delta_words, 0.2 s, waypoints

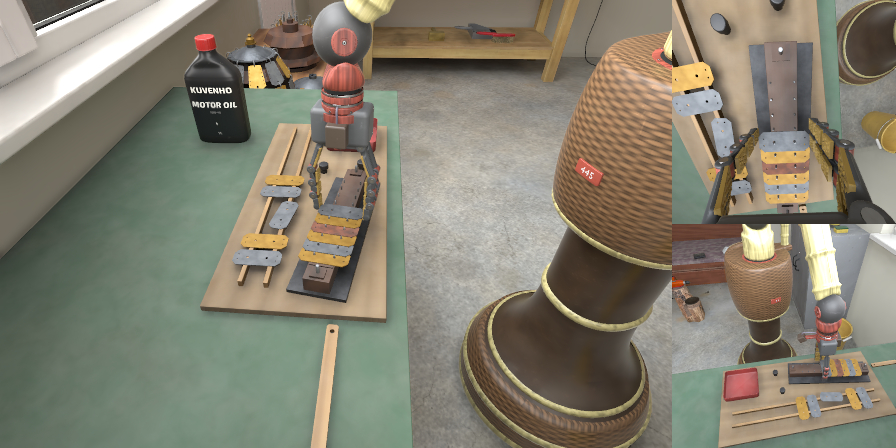R 3 445 580, -1 100 -6, 97 -1 -24, 79. Camera 504, -1 65 76, 100 2 0

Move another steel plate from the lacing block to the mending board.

R up 4 tipaway 0 close 4
